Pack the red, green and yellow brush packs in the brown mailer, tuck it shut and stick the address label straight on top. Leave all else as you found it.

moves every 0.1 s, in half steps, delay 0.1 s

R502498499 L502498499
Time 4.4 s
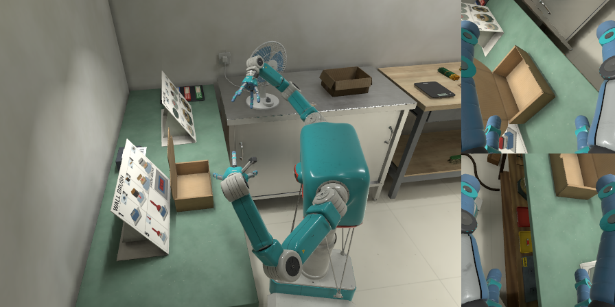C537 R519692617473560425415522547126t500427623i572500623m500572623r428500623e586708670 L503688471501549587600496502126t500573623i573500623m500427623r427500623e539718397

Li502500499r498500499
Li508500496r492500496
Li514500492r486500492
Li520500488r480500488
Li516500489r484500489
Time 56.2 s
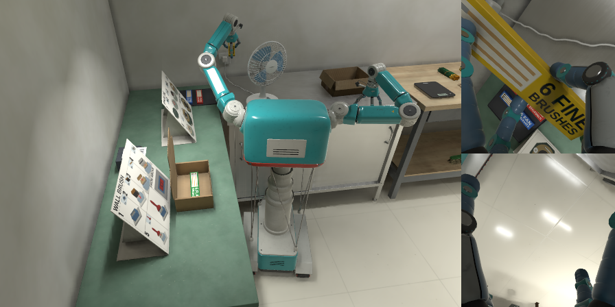C537 R692724650500600500600500492126t500427623i594500610m500572623r406500610e714701588 L504671754500587550600499501035t500524622i575500622m500476622r418500618e470666677

L499496494 B488500536
R498496496 L496494493 B483500553
L496494493 B480501563
R499498503 B479502568
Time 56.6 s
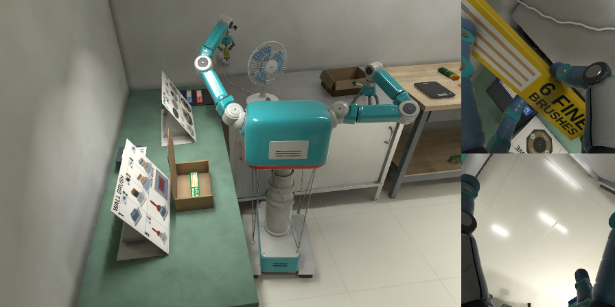C537 R688724656500600500600500502126t500427623i594500610m500572623r406500610e716701598 L489671740495586550599499511035t500524622i575500622m500476622r418500618e463666658

B479503569
B482505563
B488507553
B494508537
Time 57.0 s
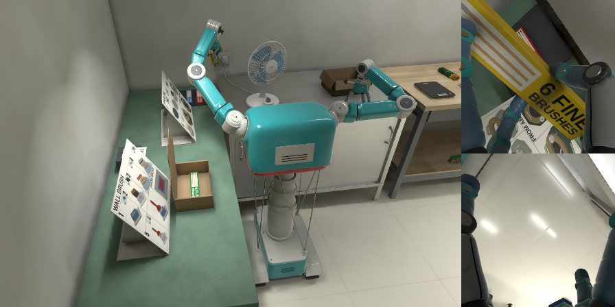C537 R680724664500600500599500516126t500427623i594500610m500572623r406500610e716701612 L472671718488586549597499525035t500524622i575500622m500476622r418500618e457666635

B493508524
R504500498 L504498503 B485509520
R504496491 B475508532
B465507551
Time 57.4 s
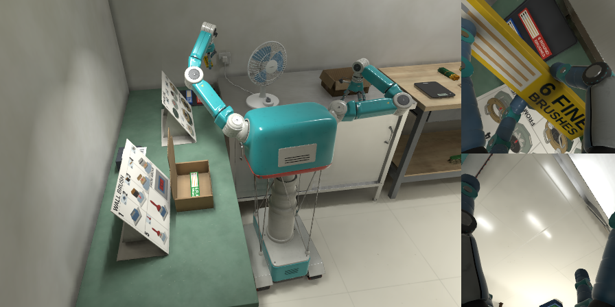C537 R678724664500600500598500519126t500427623i594500610m500572623r406500610e717701609 L468672711486587548596500528035t500524622i575500622m500476622r418500618e457666626

R498496496 L496496493 B456505568
R497498499 B448504577
L500496496 B442504583
B438504588
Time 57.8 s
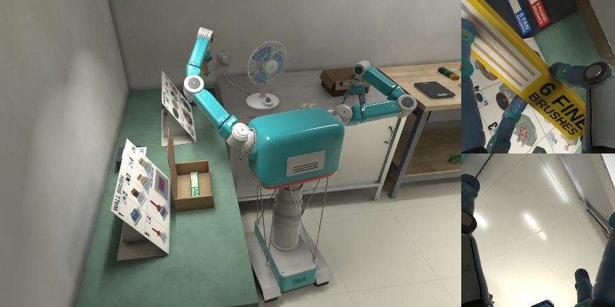C537 R674724656500600500595500531126t500427623i594500610m500572623r406500610e719701608 L459671677481587546592499540035t500524622i575500622m500476622r418500618e459666589

L501496497 B435504591
B435504592
R502498499 B437505589
B442505587
